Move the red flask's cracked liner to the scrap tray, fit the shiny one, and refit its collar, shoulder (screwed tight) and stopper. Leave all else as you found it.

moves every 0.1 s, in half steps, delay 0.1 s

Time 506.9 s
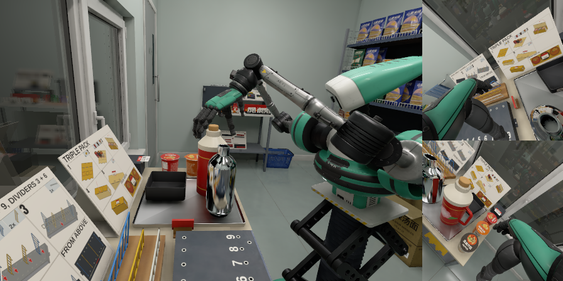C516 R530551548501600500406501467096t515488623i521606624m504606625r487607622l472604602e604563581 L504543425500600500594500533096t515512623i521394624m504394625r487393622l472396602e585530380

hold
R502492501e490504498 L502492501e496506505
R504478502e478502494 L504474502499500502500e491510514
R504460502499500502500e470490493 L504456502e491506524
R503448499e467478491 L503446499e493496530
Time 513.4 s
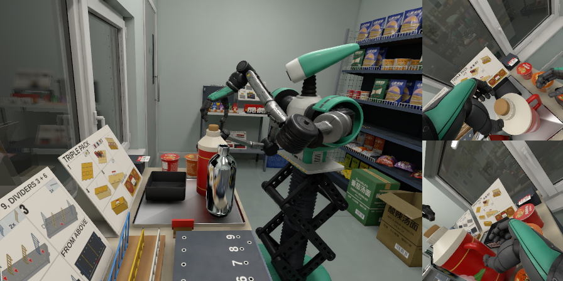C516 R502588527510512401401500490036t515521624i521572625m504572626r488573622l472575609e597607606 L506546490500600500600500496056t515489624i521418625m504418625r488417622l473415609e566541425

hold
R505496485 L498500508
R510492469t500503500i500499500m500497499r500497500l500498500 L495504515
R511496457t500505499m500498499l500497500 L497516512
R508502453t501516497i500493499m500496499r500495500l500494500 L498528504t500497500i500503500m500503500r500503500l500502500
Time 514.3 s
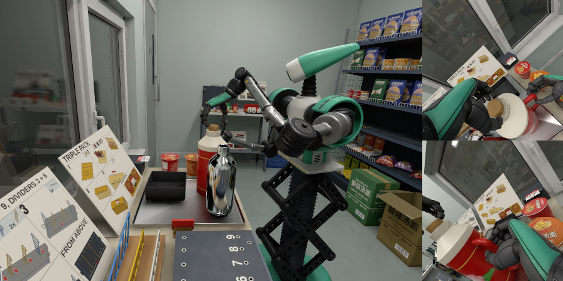C516 R504588515510512401401500490023t515529624i521568625m504567625r488567622l472569609e596609600 L505552492500600500600500496041t515482625i521425625m504426626r488424622l473422610e566544425

Rt500504500i500494500m500496500r500495500l500494500 Lt503469490i499515496m500508497
Rt500505500i500494500m500495500r500495500l500494500 Lt505458482i499523493m500514495r500504500l500504500
Rt500505500i500493500m500495500r500495500 Lt503469488i499519495m500513496
Rt500504500i500495500m500495500 Lt502475492i500518496r500503500l500503500
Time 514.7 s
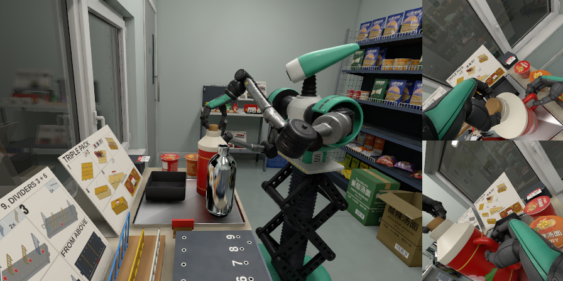C516 R504588514510512401401500490015t515532624i521562626m504562625r488560622l472561609e596609599 L505553492500600500600500496033t515474623i521427625m503425625r488430622l473428610e566545425

Rt500504499i500496499m500498499
Rt502519494i499489496m500495498l501498499 Lt501477493i500517496m501512497
Rt504530486i499483493m500492496l501497499 Lt501480494i499514497m501511497
Rt503526488i499486494r500494500 Lt501482495i499512497
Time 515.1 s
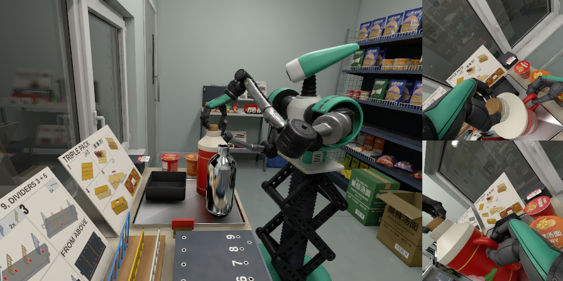C516 R504588514510512401401500490001t515539623i521554625m504557625r488557622l472560609e596609599 L505553492500600500600500496033t515475624i522428625m503425625r488433622l473431610e566545425

Rt502518492i499490496m500497499r500493499l501497499 L502494501t501485496i499509498m501509498
Rt502515493i499491496r501495498 L500472500500502500500t501487497m501508498
Rt502513495i500492497m500501501r501495498 L499446497500506500500i499508498
Rt501509497i500494498l501499500 L493434477500512500500t501484496i499509498
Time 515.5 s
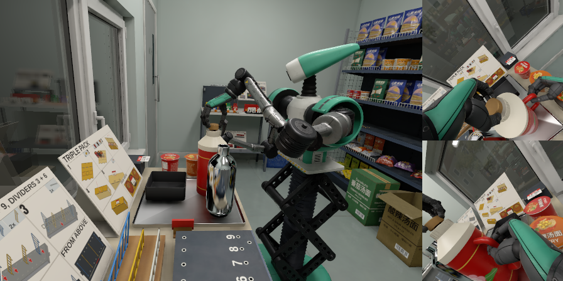C516 R504588513510512401401499490000t515542622i520552624m504552623r487555622l472560609e596609599 L505551492500600500600500496034t515476624i522429625m504426625r488433622l473431610e566544425

Rt501507498i500496499m500502501r500497499l501498500 L484442453500516500500t501482495i499510498m501509498
Rt501505498i500497499m500502501l500499500 L475484431500516500500t501481495
Rt501503499i500498499m500502501 L468530417500514500500t502477493i499513497m501510497
Rt501501500i500499500m500502501 L467554410500512500500t502474492i499515497m500511497e548532454
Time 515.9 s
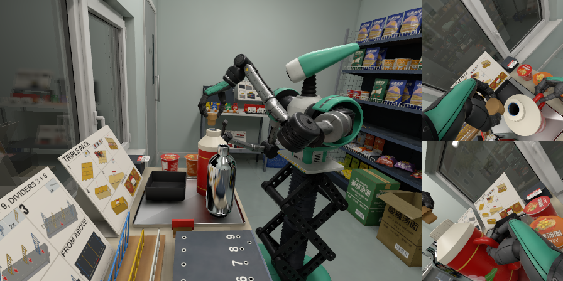C516 R504588514510512401401499490000t515541623i520553625m504554624r487555623l472561609e596609599 L502541483500600500599500486034t515476624i521429625m504426626r488433622l473431610e568540423

Rl500498500 L469558411500512500500t503471490i499516495m500512496
R502500501t500504499i500498499m501500500r500498499 L470558413500512500500t503472491i499516496
Rt500503499i500498499 L470560413500512500500t503474492i499515496
Rt500502500i500499500m500499500 L478560410499512502500t502475492i499514496m501511497
